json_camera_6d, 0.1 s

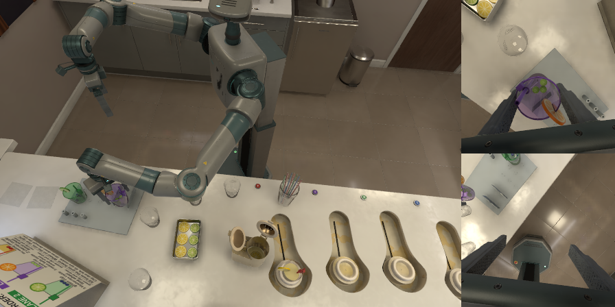R -511 -212 1098, -1 55 84, -40 -77 50, 128. L -467 170 1097, -3 56 83, -72 57 -40, 75. Base. Camera 1202, 1 -55 -83
{"right": {"position": [-0.511, -0.212, 1.098], "rotation": [-0.918, 0.325, -0.227, -0.396, -0.769, 0.501], "gripper": 0.128}, "left": {"position": [-0.467, 0.170, 1.097], "rotation": [0.696, 0.604, -0.388, -0.718, 0.566, -0.405], "gripper": 0.075}, "base": [0.000, 0.000, 0.000]}

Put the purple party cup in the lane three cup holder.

{"right": {"position": [-0.512, -0.213, 1.098], "rotation": [-0.918, 0.325, -0.226, -0.396, -0.769, 0.502], "gripper": 0.128}, "left": {"position": [-0.429, 0.121, 1.073], "rotation": [0.695, 0.604, -0.389, -0.718, 0.574, -0.393], "gripper": 0.074}, "base": [0.000, 0.000, 0.000]}
